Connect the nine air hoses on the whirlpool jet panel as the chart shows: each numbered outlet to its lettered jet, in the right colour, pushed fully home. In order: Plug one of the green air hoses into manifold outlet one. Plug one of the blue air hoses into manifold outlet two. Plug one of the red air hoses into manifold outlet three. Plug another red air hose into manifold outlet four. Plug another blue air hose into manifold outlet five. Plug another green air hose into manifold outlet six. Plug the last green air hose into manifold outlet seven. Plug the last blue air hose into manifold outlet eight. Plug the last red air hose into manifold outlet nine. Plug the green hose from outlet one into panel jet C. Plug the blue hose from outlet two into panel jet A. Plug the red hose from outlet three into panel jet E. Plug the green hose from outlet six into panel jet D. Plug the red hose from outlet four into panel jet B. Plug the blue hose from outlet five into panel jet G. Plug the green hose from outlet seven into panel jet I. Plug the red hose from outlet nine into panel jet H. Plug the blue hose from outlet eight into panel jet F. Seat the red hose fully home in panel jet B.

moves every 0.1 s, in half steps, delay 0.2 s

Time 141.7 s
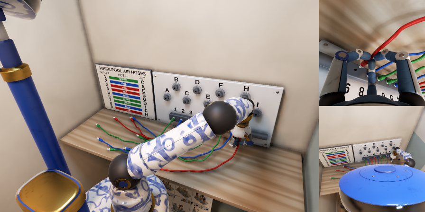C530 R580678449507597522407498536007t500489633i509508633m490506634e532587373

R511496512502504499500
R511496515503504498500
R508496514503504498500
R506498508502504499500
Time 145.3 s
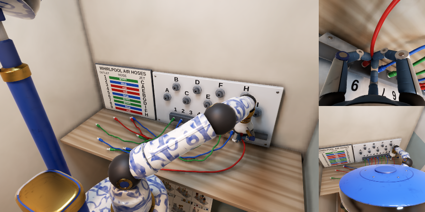C530 R585678458509597524408499539003t500490632i511504630m501507629e534593380

Rt500490500i506506502m483504503
Rt500489500i507507503m481505504
Rt500490501i506507502m482505505
Rt500496500i505505501m492502502
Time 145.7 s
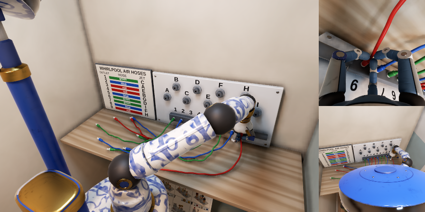C530 R585678458509597524408499539013t500484632i515507631m492508629e534593380

Ri501501500m493500502
Rt500501500
Rm494499503
Ri499499500m493500503
hold
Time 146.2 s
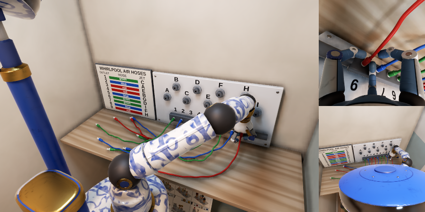C530 R585678458509597524408499538026t500478632i519511632m485511631e534593380

Rm493499502
R500498503m492499502
R492488499
R478476497
R448468501
R417466508498500501500m502501499
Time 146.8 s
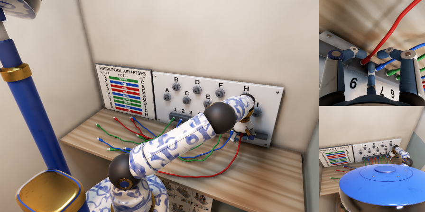C530 R584677458509597524408499538027t500478632i518511633m481510633e534592379

R394470521497498502500m505501499
R382480529
R377486535498498504500m503500499e461458518
R378490537e465466523
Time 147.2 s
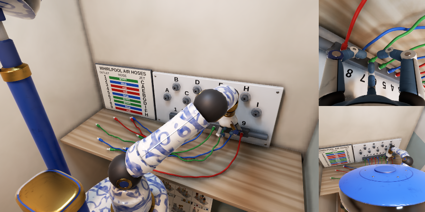C530 R564669461509597524407499538028t500478632i518511633m480511633e527580378

R378494540498498504500
R378496540498498504500
R379498541498498504500
R379498541498498504500
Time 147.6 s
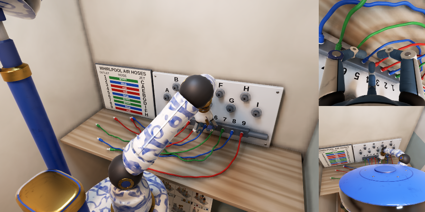C530 R537668470507597523407498537027t500478632i518511633m481511633e517571384

R379500541498498504500
R380500543
R380500543500496503500e467500549
R379500544500496503500e469504552
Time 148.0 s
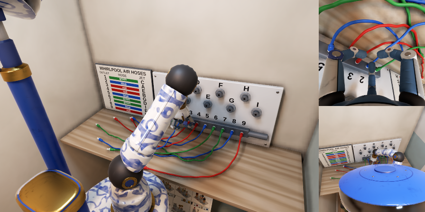C530 R510668479505598521407497536027t500478632i518511633m482511633e508566394

R381502544500498503500
R380502546500498503500
R379502544500498503500
R383502543500498503500
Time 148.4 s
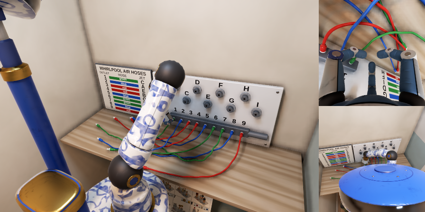C530 R482668489503598521406495534027t500478632i518511633m482511633e499566406

R380502546500496503500
R380504546
R381506544500498503500e448536561
R381506544500498503500e445542560
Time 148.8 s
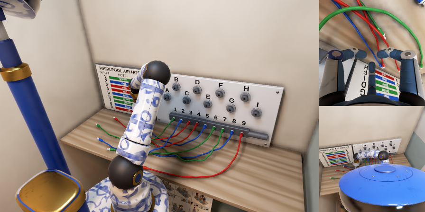C530 R455669499501598519406494532027t500478632i518511633m482511633e488570420

R381506544e434544556
R379506544501498502500
R381506544500498503500
R386508544501498504500
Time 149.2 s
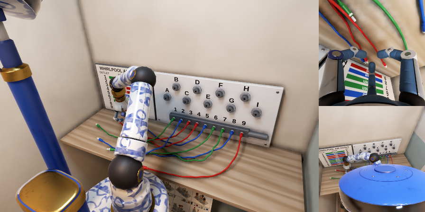C530 R428670509499598518405494532027t500478632i518511633m482511633e474579433

R395512539502496503500
R410514533
R439514525
R467514516
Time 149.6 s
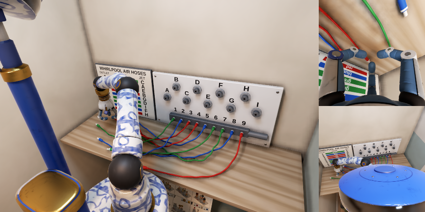C530 R404672518497599517405492530027t500478632i518511633m482511633e456592443

R488508507501500502500
hold
hold
hold
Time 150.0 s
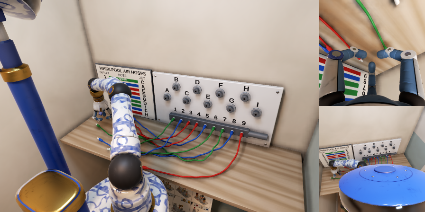C530 R397675521497599517405492530027t500478632i518511633m482511633e447599445

hold
hold
B500506500
B500516500
B499524500
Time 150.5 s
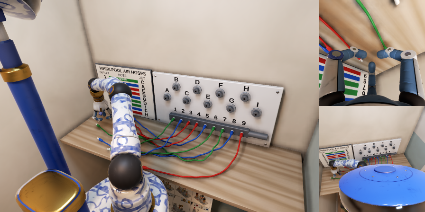C530 R397675521497598517405492530027t500478632i518511633m482511633e447599445

B499525500
B500521500
B500511500
hold
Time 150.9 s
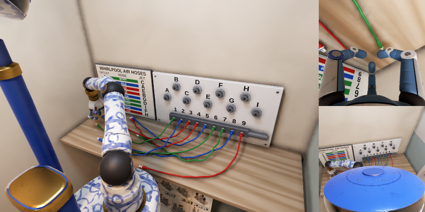C530 R388675525497598517405492530027t500478632i518511633m482511633e439599450

hold
hold
hold
hold
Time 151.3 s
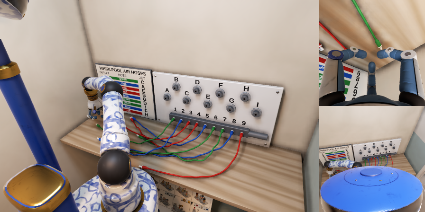C530 R387675526497598517405492530027t500478632i518511633m482511633e437599451

hold
hold
R499512496
R499530488
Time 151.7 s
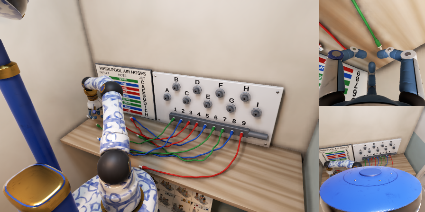C530 R387675526497598517405492530027t500478632i518511633m482511633e437599451

R501550487
R501562487
R500564493
R499556496
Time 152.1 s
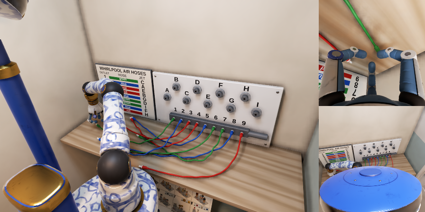C530 R387683524497598517405492530027t500478632i518511633m482511633e437600451

R500540497
R500522500
R502510499
hold
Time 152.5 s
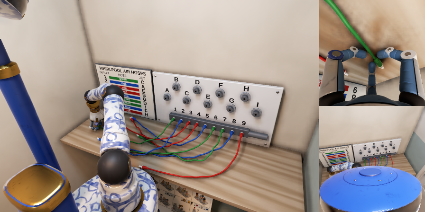C530 R386694523497598517405492530027t500478632i518511633m482511633e437604453

R500502500
Rt500502501i499498501m502499500
Rt500504501i497497501m504497500
hold
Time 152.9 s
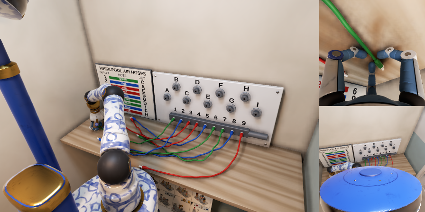C530 R386695523497598517405492530026t500479632i518511632m482511633e437605453

Rt500504500i496497500m504497500
Rt500504500i496498500m504498500
Rt500504500i496498500m504498500
Rt500504500i496498500m505498500
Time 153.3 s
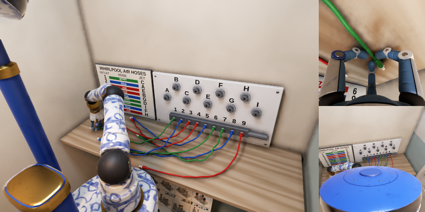C530 R386695523497598517405492530016t500484632i514508632m486508633e437605453

Rt500504500i496497500m505498500
Rt500504500i496497500m505498500
Rt500505500i500499500m505497500
Rt500503499m506497499
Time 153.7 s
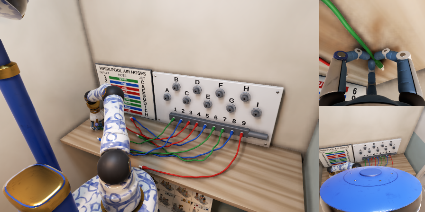C530 R386695523497598517405491530010t500487633i512507633m489506634e437605453

Rt500503497i495497497m505497496
Rt500507495i489493493m510495492
Rt500511492i484491489m514493487
Ri484491489m515492488
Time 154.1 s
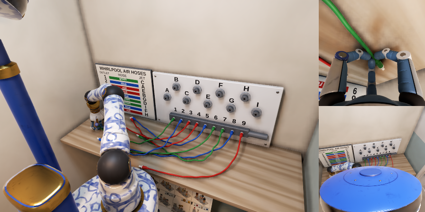C530 R386695523496598517405491530007t500489633i512507633m492504634e437605453

hold
Rm515493488
hold
hold
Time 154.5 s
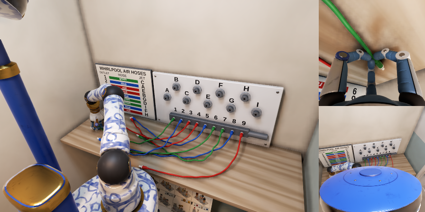C530 R386695523497598517405491530005t500490632i511506632m491503633e437605453

R503486500t500510493
R506466498i484491489
R512438493498506501500t500509494i486492490m514494489
R523418491498514501500t500506496i490495494m510496493
R537412486498518501500i489494493m511496492e533442478
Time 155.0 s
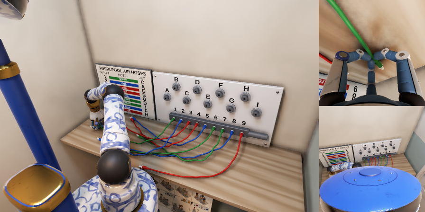C530 R387691523497598517405492530005t500490632i511506633m491503633e438603452

R550410481498522501500t500508494i487493491m513495490e542436472
R564416476498524501500t500509494i486492490m514494489e546434464
R572426473498524501500t500510493i485492489m515493488e548436460
R578434471498524501500t500511492i484491488m516493487e548440457
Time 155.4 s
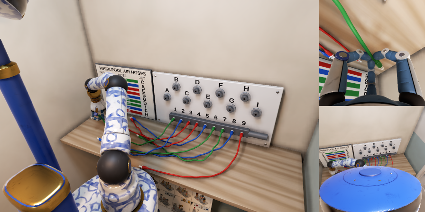C530 R395673520498598517410490542005t500490633i511506633m491503633e445589447

R581440468497524500500
R584446466496524501500
R588450465497524502500
R593456464498524501500
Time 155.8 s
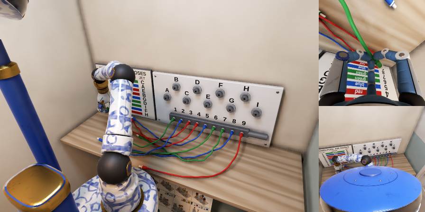C530 R411658513500598518419490558005t500490632i511506633m491503633e455575437

R594462463498524501500
R595466463498524501500
R597468464497524500500
R597472464497524500500e527474448
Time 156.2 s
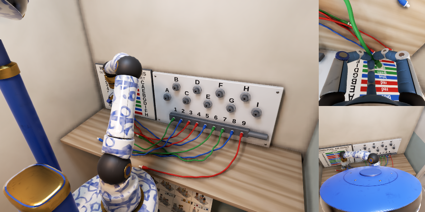C530 R431648506501599517431488571005t500490633i511506633m491503633e464564424

R597478464498524501500
R599482463498524501500
R599486463498524501500t500509493i486493490m515494489
R597490464500524500500t500508494i487494491m513495490
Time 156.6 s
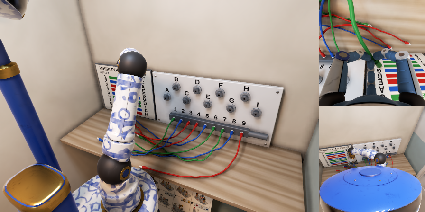C530 R453642498504599516445488583005t500490633i511506633m491503633e470558411

R598492465500524500500t500505497i491496495m509498494
R600498467500524500500
R601502469500524500500
R599508470500524500500
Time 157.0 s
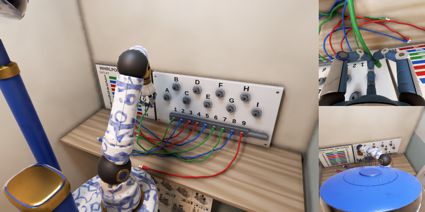C530 R475640489505599516461487591005t500490633i511506633m490503634e472554402

R600514474500524500500
R590520484501522502500t500505496m510497493e536514498
R578526495503522500500m509498494e539518506
R554522503502516499500
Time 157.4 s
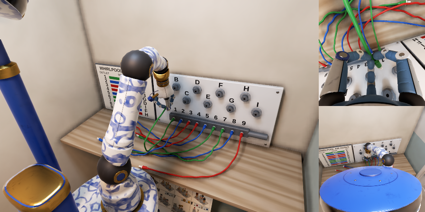C530 R495641483507599515477487596005t500490633i511506633m490503634e476554398

R529516509499510498500m510497493
R512508506t500505497m509497494
R502502503
R500500500502500499500
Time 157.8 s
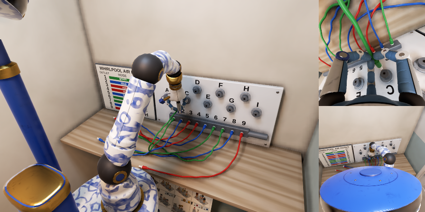C530 R510646483509599515491486599005t500490633i511506633m491503634e483558400

hold
hold
hold
R504496509
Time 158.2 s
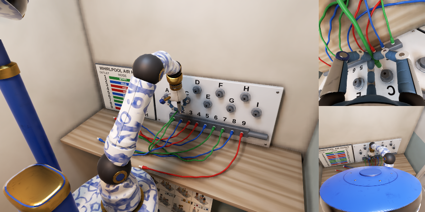C530 R511647483509598515492486599005t500490633i511506633m491503634e483558400

R511494519502498499500
R515496524502496499500
R514498522502496499500
R507500512
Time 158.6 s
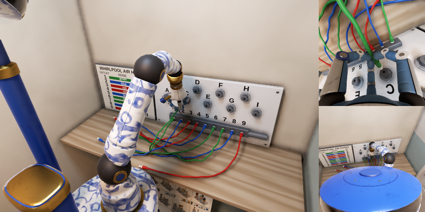C530 R512646485510598515491485599005t500490633i511506633m491503634e484559402

R502498503
hold
hold
hold
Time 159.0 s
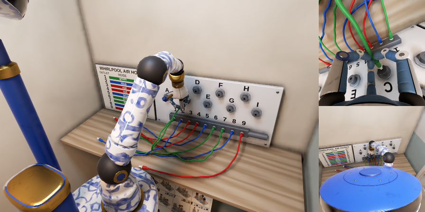C530 R514646488510598516489485598005t500490633i511506633m491503634e486561404

R501502502
R504502505501498502500
R504502509
R504500509
R505500511
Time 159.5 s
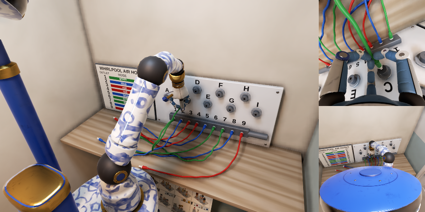C530 R514646489509598517489484598005t500490633i511506633m491503634e486561404

R505500511
Rt500505496m510497493
Rt500507495i489495493m511497492
Rt500508494i488494492m512496491
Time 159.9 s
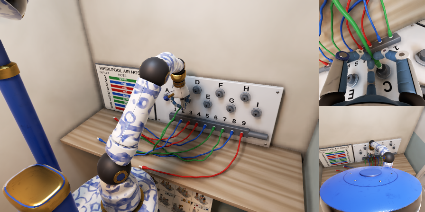C530 R515646491509598517489484598005t500490633i511505633m491502633e487562406

Rt500509494i486493491m513495490
R502500506t500512492i483492488m517493486
R506500515t500517486i476488479m523490477
R510500525t500519484i475487476m525489474
R514500529
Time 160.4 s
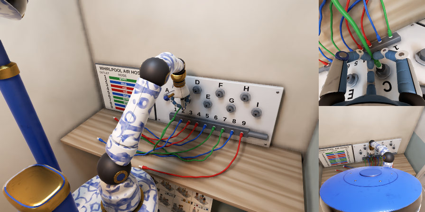C530 R515646491509598517489484598004t500490632i511504632m491501633e487563406

R516500533m524491476
R518502534
R515502531t500519485
R514502529
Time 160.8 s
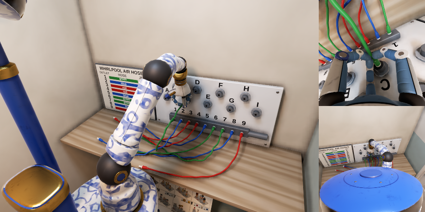C530 R517646495508598516489485598004t500490632i513501631m494497631e489566410

R510502525
R504502509i473492478
R496502495
R498502497
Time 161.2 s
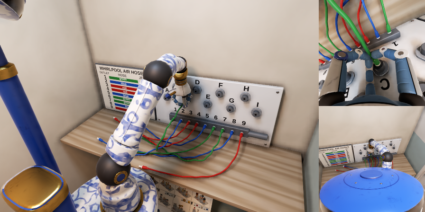C530 R517646496509598517489484598005t500488632i513500631m494496631e490567411

R501500502
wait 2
Rm522493477
Rt500512490i480494485m516497485
Rt500499497i494502496m501505496
Rt500490500i504508501m490512501
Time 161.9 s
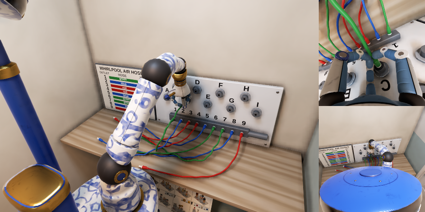C530 R517646494509598517489484598004t500490632i513502631m494497631e489565408

Rt500489501i506509502m488513502
Rt500489502i505511502m486512504
Rt500496501i504505501m489511503
Ri501501500m494507501
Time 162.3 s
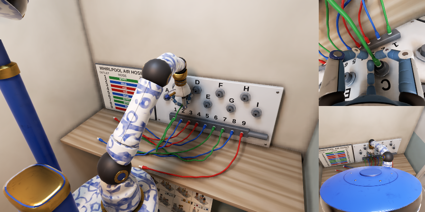C530 R517646495509598517489484598016t500482632i515507632m487504630e489565408

Rt500501500i500499500m498504501
Rt500501500m503499500
Rm504497500
Rm504496500
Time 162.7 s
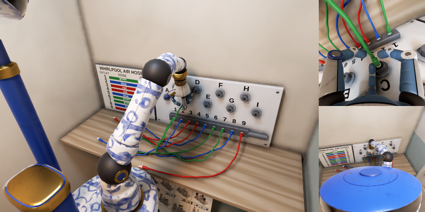C530 R517646495509598517489484598031t500478633i519511633m477514633e489565409

Rm504497499
R499498498m504498499
R491488494
R479478488499496498500m503499499
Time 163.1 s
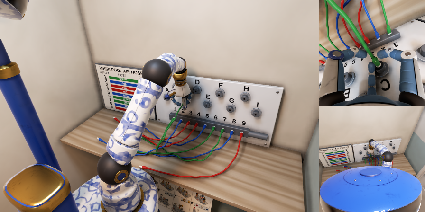C530 R517646495509598517489484598027t500479633i519511633m481510633e489565409

R448474483499486498500
R416478480497474500500
R395490482497468500500m499501500
R382504487497466500500
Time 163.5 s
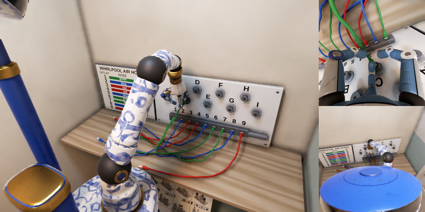C530 R509642492509598517481485597025t500479633i519511633m484509632e485561406

R374516493497464500500e471486494
R376522496497462500500
R379526497497462500500
R377528498497464500500
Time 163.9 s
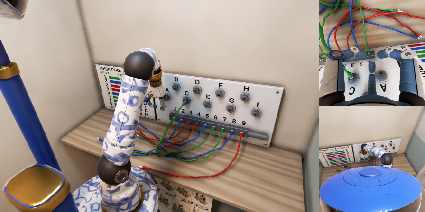C530 R482644490506598517456487589026t500479633i519511633m482510632e476556402

R376530499497464500500
R378534500497464500500
R380534501500464500500
R380534501500462500500
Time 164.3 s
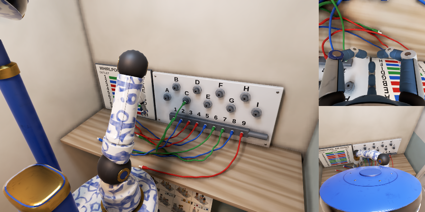C530 R455650489503599516433490573026t500479633i519511633m482510632e471555405

R381536500500462500500
R382540502500464500500
R384542500502464499500
R387546501503462500500e469536560
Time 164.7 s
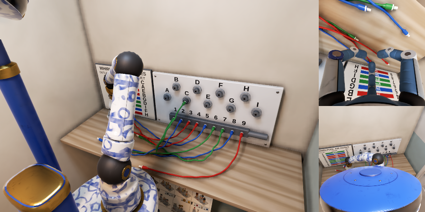C530 R428659489499599516415491551026t500479633i519511633m482510632e466559415

R404548501503464500500
R424550501503466500500
R453542500501474502500
R480528500501484502500
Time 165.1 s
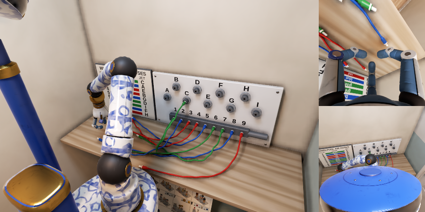C530 R404669490496599516404492525026t500479633i519511633m482510632e458567428

R496514501
hold
hold
hold
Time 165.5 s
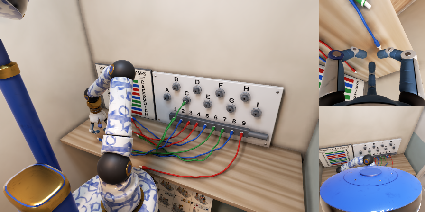C530 R399675490494599516402491515026t500479633i519511633m482510632e456571433

hold
hold
R501512494
R503530490
R503548488
